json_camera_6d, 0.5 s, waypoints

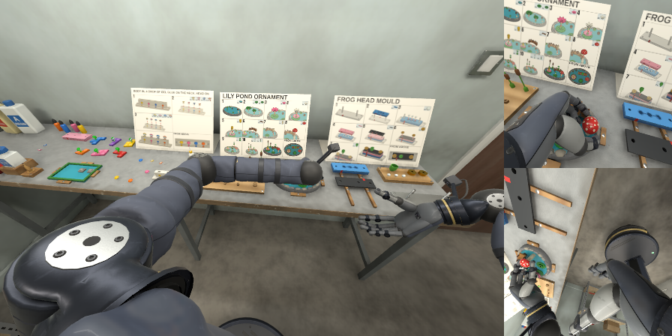R 341 112 499, -92 -23 32, 0 81 59, 96, tips 15 -12 123, 21 106 124, 4 106 125, -13 107 122, -28 104 102. L 256 20 700, 64 39 66, 40 57 -72, 27, tips 15 -17 124, 15 -76 125, 7 -44 72, -10 -42 62, -22 -40 57. Base. Head 35 42. Camera 547, 0 -74 -67
{"right": {"position": [0.341, 0.112, 0.499], "rotation": [0.391, -0.538, 0.747, -0.003, 0.811, 0.586], "gripper": 0.096, "thumb": [0.015, -0.012, 0.123], "index": [0.021, 0.106, 0.124], "middle": [0.004, 0.106, 0.125], "ring": [-0.013, 0.107, 0.122], "little": [-0.028, 0.104, 0.102]}, "left": {"position": [0.256, 0.020, 0.700], "rotation": [0.660, -0.722, -0.207, 0.398, 0.570, -0.719], "gripper": 0.027, "thumb": [0.015, -0.017, 0.124], "index": [0.015, -0.076, 0.125], "middle": [0.007, -0.044, 0.072], "ring": [-0.010, -0.042, 0.062], "little": [-0.022, -0.040, 0.057]}, "base": [0.000, 0.000, 0.000], "head": [0.611, 0.734]}

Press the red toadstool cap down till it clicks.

{"right": {"position": [0.341, 0.112, 0.499], "rotation": [0.391, -0.538, 0.747, -0.003, 0.811, 0.586], "gripper": 0.096, "thumb": [0.015, -0.012, 0.123], "index": [0.021, 0.106, 0.124], "middle": [0.004, 0.106, 0.125], "ring": [-0.013, 0.107, 0.122], "little": [-0.028, 0.104, 0.102]}, "left": {"position": [0.257, 0.008, 0.691], "rotation": [0.667, -0.717, -0.202, 0.398, 0.572, -0.717], "gripper": 0.028, "thumb": [0.015, -0.018, 0.124], "index": [0.015, -0.076, 0.125], "middle": [0.006, -0.044, 0.075], "ring": [-0.010, -0.041, 0.065], "little": [-0.021, -0.039, 0.058]}, "base": [0.000, 0.000, 0.000], "head": [0.611, 0.734]}
